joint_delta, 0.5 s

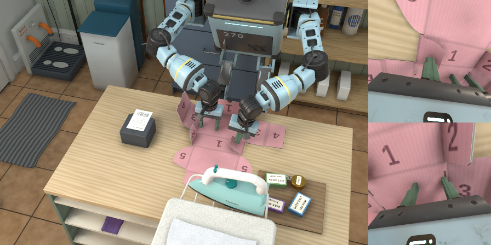R joints 123 17 -107 83 -87 73 -114, 550 -62 15, 1 0 -100, 0 -100 0, 58. L joints 122 18 -104 68 -77 70 -132, 615 76 34, -1 -18 -98, 0 -98 18, 0. Torso joints 337. Base. Camera 1757 226 1363, -65 -22 -73, -28 96 -4

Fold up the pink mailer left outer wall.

R493498496496495493499501 L500497500496499501500501 B500500500
